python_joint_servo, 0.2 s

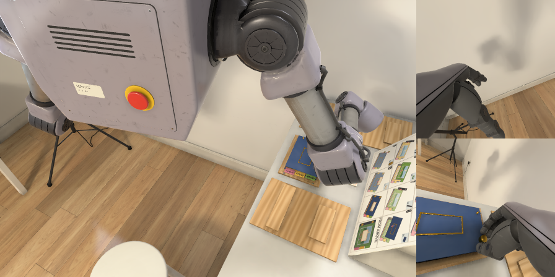R joints 0 29 79 61 -59 -61, 421 -408 782, 0 -2 -100, 72 69 -1, 20, tips 16 30 125, 22 64 125, 5 64 125, -11 40 66, -27 38 59. L joints 0 21 100 19 -62 4, 487 386 893, 0 0 -100, -100 0 0, 96, tips 15 12 123, 26 -105 124, 5 -106 125, -16 -106 122, -40 -102 103. Torso joints 644. Base. Camera -405 -270 1619, 65 23 -73, 28 -96 -5
right.servo_j([-0.004, 0.514, 1.386, 1.067, -1.024, -1.061])
right.gripper.move(0.020)
right.move_thumb(0.016, 0.030, 0.125)
right.move_index(0.022, 0.064, 0.125)
right.move_middle(0.005, 0.064, 0.125)
right.move_ring(-0.011, 0.040, 0.066)
right.move_little(-0.027, 0.038, 0.059)
left.servo_j([-0.004, 0.368, 1.741, 0.331, -1.079, 0.070])
left.gripper.move(0.096)
left.move_thumb(0.015, 0.012, 0.123)
left.move_index(0.026, -0.105, 0.124)
left.move_middle(0.005, -0.106, 0.125)
left.move_ring(-0.016, -0.106, 0.122)
left.move_little(-0.040, -0.102, 0.103)
torso.move(0.644)
base.move(0.000, 0.000, 0.000)

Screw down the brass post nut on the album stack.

right.servo_j([0.193, 0.504, 1.149, 1.157, -1.348, -1.570])
right.move_thumb(0.015, 0.029, 0.125)
left.servo_j([-0.003, 0.369, 1.741, 0.332, -1.080, 0.070])
